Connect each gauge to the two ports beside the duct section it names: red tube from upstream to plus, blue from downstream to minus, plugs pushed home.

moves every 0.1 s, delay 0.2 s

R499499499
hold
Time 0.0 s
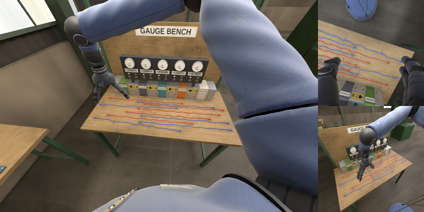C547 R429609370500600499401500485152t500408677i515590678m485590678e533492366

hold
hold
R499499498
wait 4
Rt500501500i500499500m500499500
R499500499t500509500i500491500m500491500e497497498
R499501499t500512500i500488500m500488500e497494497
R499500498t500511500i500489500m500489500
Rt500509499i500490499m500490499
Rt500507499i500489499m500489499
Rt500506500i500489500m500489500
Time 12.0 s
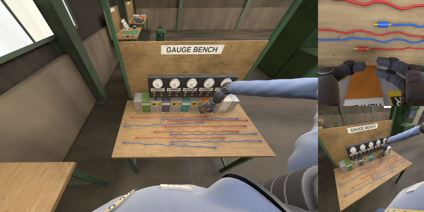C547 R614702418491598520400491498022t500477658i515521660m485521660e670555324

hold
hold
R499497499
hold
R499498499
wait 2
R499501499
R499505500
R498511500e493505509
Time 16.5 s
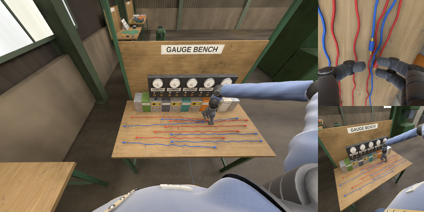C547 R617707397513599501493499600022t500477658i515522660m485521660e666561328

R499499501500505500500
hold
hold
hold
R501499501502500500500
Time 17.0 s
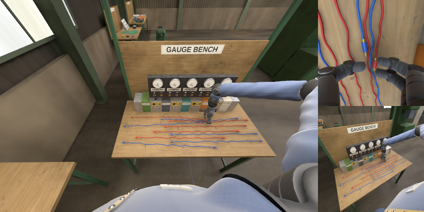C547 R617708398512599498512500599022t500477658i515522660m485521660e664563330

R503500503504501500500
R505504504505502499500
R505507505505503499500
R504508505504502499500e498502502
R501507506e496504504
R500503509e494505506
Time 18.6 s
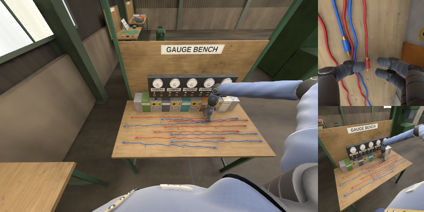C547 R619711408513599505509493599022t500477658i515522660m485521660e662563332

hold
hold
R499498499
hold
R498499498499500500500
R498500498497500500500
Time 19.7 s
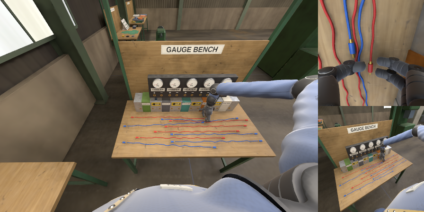C547 R616713406512599500503500600022t500477658i515522660m485521660e660564334

R500503499t500503500i500497500m500497500
R499500499t500502499i500498499m500498499
Rt500506497i500495498m500495498
Rt500499500i500499500m500499500
Rt500502499i500497499m500497499
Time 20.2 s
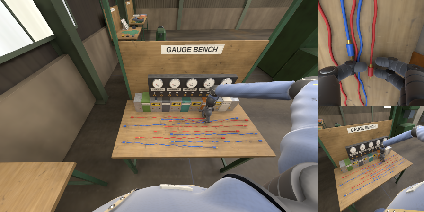C547 R617715406512599500503499600016t500480658i515519659m485518659e659566335

Rt500502502i500497501m500497501
Ri500497501m500497501
Rt500503501i500497501m500497501
Rt500504501i500496501m500496501
Rt500499500i500496500m500501500
Ri500495500m500501500
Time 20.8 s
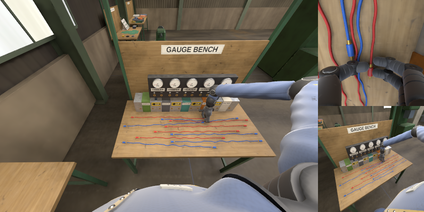C547 R617715406512599500503499600007t500484658i515514660m485514660e659566335

Ri500495500
Ri500495500
Ri500495500
Ri500495500
Rt500504499i500498499m500498499
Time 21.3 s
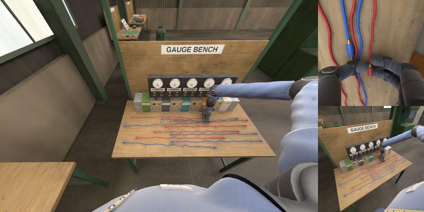C547 R617715406512599500503499600005t500483658i515508660m485514660e659566335

Rt500507497i500496497m500495498
Rt500508497m500494498
R499495498
R499491498t500507496i500496497m500494497
R499486497t500508496i500495497m500493497e501493500
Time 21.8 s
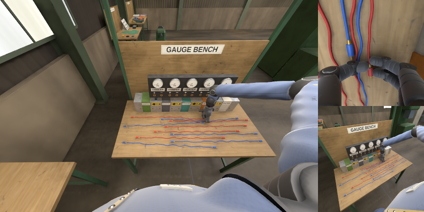C547 R617715406512599500503499600003t500484659i515505660m485514660e659566335

R500484496
R500483497
R499486496t500508495i500494497
R499491498m500492496
R499496499t500509495
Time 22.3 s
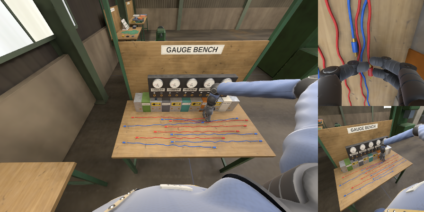C547 R617710405512599500503499600003t500485659i515506660m485514661e661563333

hold
hold
R499496498i500493496m500491496
R499494496t500510494
R499489493500498500500
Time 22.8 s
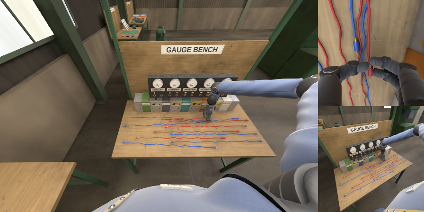C547 R617708405512599500503499600002t500485659i515505660m485514661e662562333

R498485490499496499500
R497480489500492499500i500493496m500490495
R495476489500487499500t500511494
R494473490500483498500e506487494
R492473491500479498500t500512493i500492495e505485495
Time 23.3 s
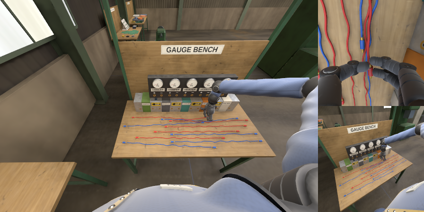C547 R616701401513599502494499600002t500485659i515505660m485514661e666558329

R490474494500477498500m500489495
R490475495500475497500i500491495
R490475495501475497500
R490476495501475498500
R488480495501474498500
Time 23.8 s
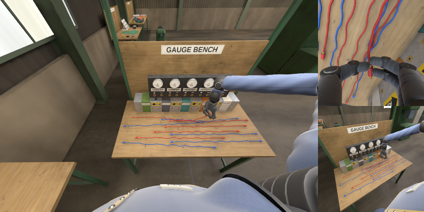C547 R612688398515599507458500591001t500486659i515505660m485514661e668552326

R486485496501474498500e505494495
R483493497501475498500e502497498
R480499498502475498500e501501499
R477507499502475499500e499504501
R476511500502476499500e498505504
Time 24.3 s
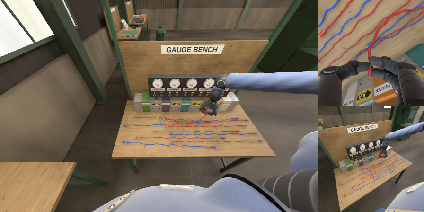C547 R604681397512598517417500556001t500486659i515505660m485514661e671549323

R477513503502478499500
R479515506502480500500
R483518510502484500500
R486520514501488500500
R488521517501491500500
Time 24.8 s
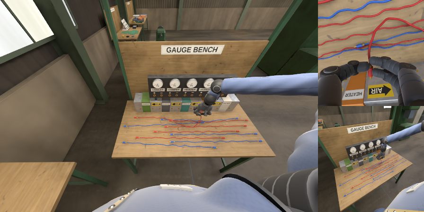C547 R593688399505597524402500518001t500486659i515505660m485514661e667552327

R488521519501493501500e486511515
R490520519501495501500e487508515
R491519518501495500500
R493515514501496500500
R494510510501497500500
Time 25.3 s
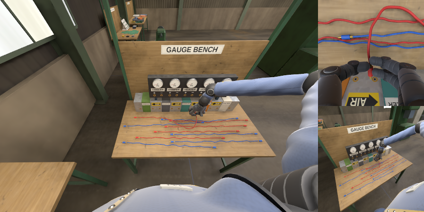C547 R587700409501597525400500504001t500486659i515505660m485514661e659556336

R496506506501498500500
R497503503
hold
hold
hold
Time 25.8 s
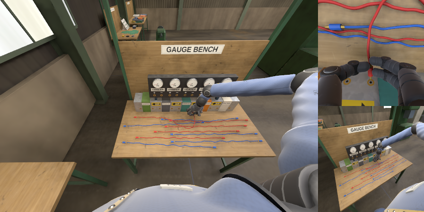C547 R585705414500597526400500499001t500486659i515505660m485514661e657558339

R500499502
R500500504500499500500
R499500506
R499500508501498500500
R499500507
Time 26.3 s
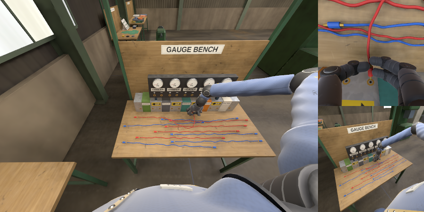C547 R585706415500597526400500499001t500486659i515505660m485514661e656559339

R500500505
R500499505
R499498505
R498497504
R498497503
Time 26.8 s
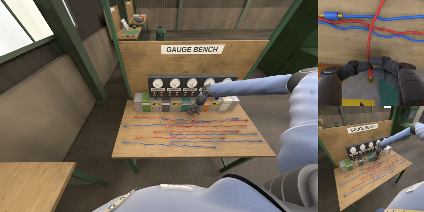C547 R585706419499596526400500497001t500486659i515505660m485514661e655559340

R498496502
R497494503
R496494503
R496494503
hold
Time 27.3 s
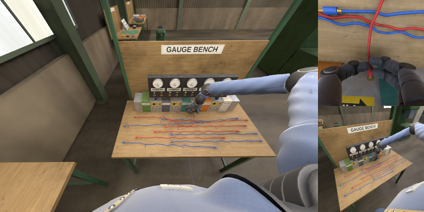C547 R584706421499597526400500497001t500485660i515505660m485514661e654559341

Rt500513492i500491495m500489494
hold
hold
R497496503t500519488i500487492m500485491
R497495505t500522484i500483489m500482489
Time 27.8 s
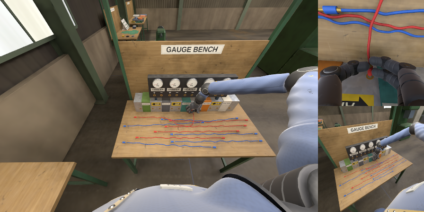C547 R584705422499597526400500497001t500485660i515505660m485513661e654559342

R497496506t500523484m500481489
R497496506t500523483i500483489
R497495507m500481489e496498504
R497496509t500524483
R497496510
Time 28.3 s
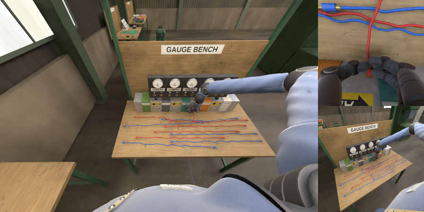C547 R584705423499597526400500497000t500485660i515504660m485512661e653559343

R497496509
hold
hold
R498496505
R499497503
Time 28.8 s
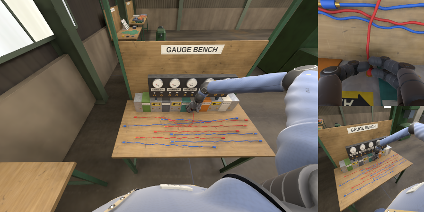C547 R584705425500597526400500497000t500485660i515503660m485512661e652559344

R499497501t500517488i500491493m500488492
R499497499t500503495i500506498m500500497
R499497498t500493499i500517500m500508499
R499497499500499500500t500491499i500518500m500510499
R499496499t500491501i500516501m500510501
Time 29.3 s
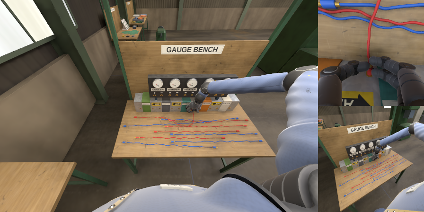C547 R584705424499597526400500497001t500485660i515505660m485512661e653559343

R499497498t500495500i500507501m500505501
R499496497t500499499i500501500m500501500
R500495497t500501499i500498500
R500491497
R500488495
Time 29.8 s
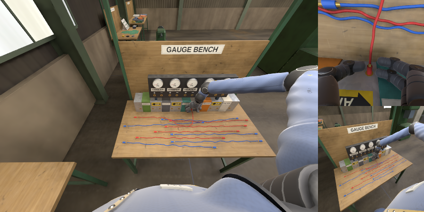C547 R584704423499597526400500497024t500476659i515523660m485522660e653559342

R499484489500499500500
R499480483500498500500e511490490
R499478475500497500500e514490486
R498478469499495500500e515490484
R494482467499491500500
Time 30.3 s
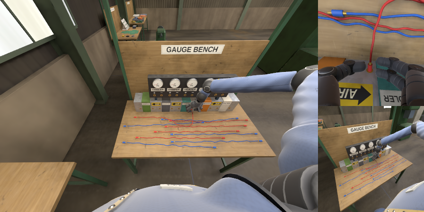C547 R584698419499596526400500495022t500477659i515522660m485522660e657555339

R488484471499488500500
R480489477498483499500
R472492485497478499500
R467495490497475499500e489494514
R465496492497474499500
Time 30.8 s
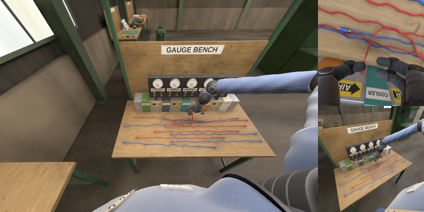C547 R579689405494597524403500476022t500477659i515522660m485522660e663551333

R465496493498473498500
R466496493498473498500
R465496493498474498500
R465496493498474498500e475494523
R465496493499473498500e474494523
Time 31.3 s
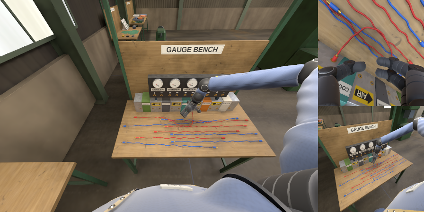C547 R561688400487598515426501433022t500477659i515522660m485522660e655548341

R464496493499473498500e472494523
R465498493499475498500e470495523
R466500495499477498500
R468505496499481498500
R470509499500486499500
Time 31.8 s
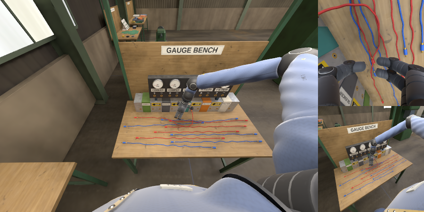C547 R543687396486599506467501406022t500477659i515522660m485522660e640545354

R473515501500491499500
R475519503500495499500
R475520504500496500500
R476521505501497500500e474514513
R477521505501497500500
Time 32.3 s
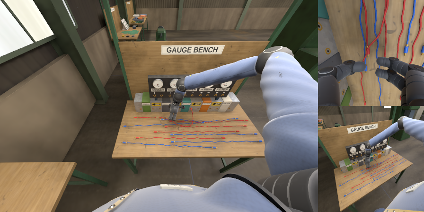C547 R528694396487599501491500400022t500477659i515522660m485522660e624549364

R477520504500497500500
R480517503500498500500
R484513503501498500500
R489508501
R494504500
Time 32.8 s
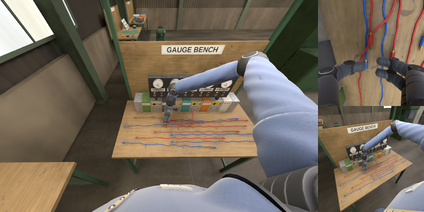C547 R516706399488599500497499400022t500477659i515522660m485522660e610556370

hold
hold
hold
R499501501501500500500
R500503504502501499500
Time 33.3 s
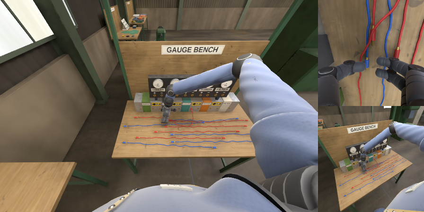C547 R513708400487599501498500400022t500477659i515522660m485522660e607558371

R500507505503501499500
R500509505504501500500
R501511503503501500500
R501511500t500504500i500497500m500496500
R499508499t500502499i500498499m500498499
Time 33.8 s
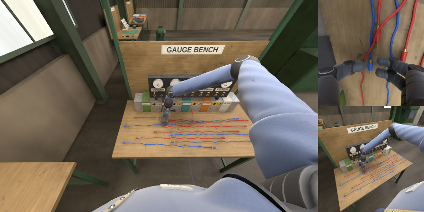C547 R513712403488599505497505400022t500477659i515522660m485522660e606560371

R499504500t500502500i500497500m500497500
R499501499t500502499i500498499m500498499
Rt500506497i500495498m500495498
Rt500503501i500496501m500496501
Rt500503501m500496501
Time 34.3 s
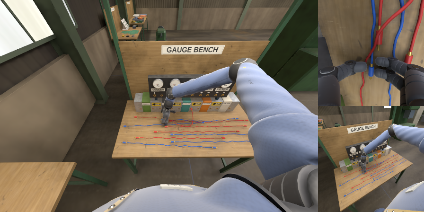C547 R514716403488599506496505400016t500480658i515518659m485518659e606563371

Rt500502502i500497501m500497501
Rt500503501i500495500m500501500
Rt500503501i500495500
Rt500504500i500495500
Rt500504500i500495500
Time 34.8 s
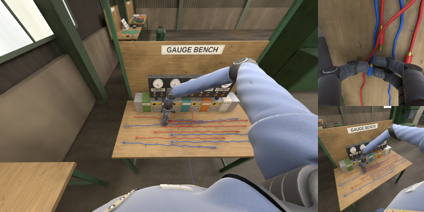C547 R514716403488599506496505400007t500485658i515513660m485515660e606563371

Rt500499500i500494499
Ri500494499
Ri500493499
Ri500494499
Rt500503498i500497497m500497499
